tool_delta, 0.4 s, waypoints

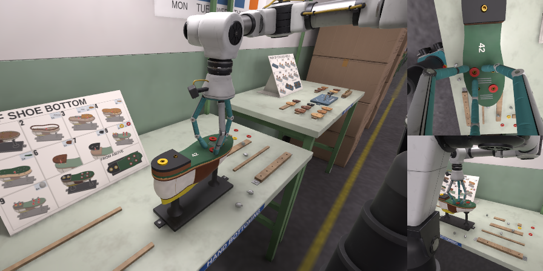R 43 296 517, 0 100 0, -22 0 97, 32, tips 0 -22 199, 20 12 199, -20 11 199. Base. Camera 482, 2 45 89, 100 -5 0

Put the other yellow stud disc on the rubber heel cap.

R488520459500500507501t500500500i501500500m500500500 B500500500
